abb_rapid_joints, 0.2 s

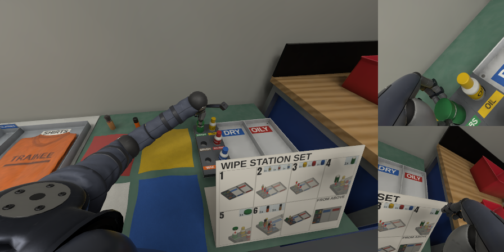R joints 110 78 -69 134 -90 95 -125, 390 -290 332, 0 0 -100, 100 0 0, 96, tips 15 -12 123, 21 106 124, 4 106 125, -13 107 122, -28 104 102. L joints 49 27 -42 95 21 -94 52, 630 192 90, 0 0 -100, -96 -29 0, 32, tips 14 -22 124, 23 -69 125, 6 -69 125, -10 -43 56, -22 -42 51. Torso joints 671. Base. Head 24 44. Camera 125 33 566, 66 29 -69, 41 -91 0
T_ROB_R: MoveAbsJ [110.1,78.4,-69.3,133.6,-89.5,95.4,-125.4], vmax, fine, tool0;
T_ROB_R: g_MoveTo 96.0;
T_ROB_R: Set_thumb [14.9,-12.0,123.1];
T_ROB_R: Set_index [21.1,105.6,124.2];
T_ROB_R: Set_middle [3.9,106.3,125.3];
T_ROB_R: Set_ring [-12.5,106.7,121.6];
T_ROB_R: Set_little [-28.2,104.4,102.2];
T_ROB_L: MoveAbsJ [49.3,27.1,-41.8,94.9,21.5,-93.6,52.5], vmax, fine, tool0;
T_ROB_L: g_MoveTo 32.1;
T_ROB_L: Set_thumb [14.3,-21.8,124.3];
T_ROB_L: Set_index [23.4,-68.9,125.0];
T_ROB_L: Set_middle [5.7,-68.9,125.3];
T_ROB_L: Set_ring [-10.0,-42.8,56.0];
T_ROB_L: Set_little [-22.0,-41.8,51.1];
Set_torso [670.6];
Set_base [0.0,0.0,0.0];
Set_head [24.0,43.9];

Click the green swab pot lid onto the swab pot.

T_ROB_L: MoveAbsJ [49.0,27.1,-41.9,94.7,21.3,-93.1,52.5], vmax, fine, tool0;
T_ROB_L: g_MoveTo 17.4;
T_ROB_L: Set_thumb [16.3,-42.0,119.8];
T_ROB_L: Set_index [21.9,-58.4,122.5];
T_ROB_L: Set_middle [5.7,-59.0,122.2];
T_ROB_L: Set_ring [-10.1,-43.1,55.8];
T_ROB_L: Set_little [-21.6,-41.9,51.2];
Set_base [0.0,0.1,0.0];
Set_head [23.9,43.9];
